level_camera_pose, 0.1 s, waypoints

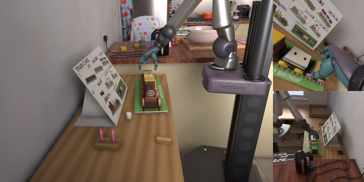R 51 368 1165, -4 100 0, -100 -4 4, 51, tips 15 2 124, 15 92 126, 6 44 74, -10 41 66, -22 39 59. Base. Camera 494, -2 40 92, 100 4 0
R513592541496600500400496504051t500500500i500500500m500500500r500500500l500500500 B500500500

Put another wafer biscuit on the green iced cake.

R513586519498600500400498502052r500499500
